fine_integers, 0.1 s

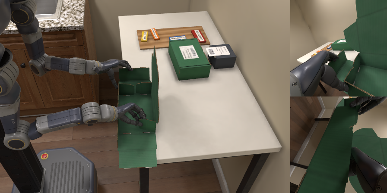R 527 -161 42, 71 -30 -63, 42 91 4, 0, tips 9 41 123, 21 52 125, 4 53 124, -13 54 122, -28 50 109. L 477 87 88, 53 -6 -85, -66 -66 -37, 94, tips 14 9 124, 21 -102 125, 4 -99 125, -13 -104 121, -28 -101 103. Base. Camera 456 -930 973, 9 70 -71, 99 -12 0
52744,-16099,4162,5083,22070,-1864,0,941,4078,12345,2100,5202,12548,433,5312,12368,-1332,5435,12236,-2750,4965,10871,47658,8748,8848,-25914,12059,-7847,9409,1419,855,12373,2107,-10171,12532,450,-9938,12528,-1274,-10385,12135,-2773,-10111,10349,0,0,0

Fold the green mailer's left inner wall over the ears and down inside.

52733,-16124,3707,5084,22188,-1898,0,1590,6992,10945,1889,3086,11470,482,4524,12009,-1266,5128,12131,-2742,4973,10871,47256,8761,9561,-24973,11074,-8025,8159,1521,383,12488,2105,-10165,12534,150,-10538,12428,-1074,-9485,12235,-2822,-10127,10369,3,0,0
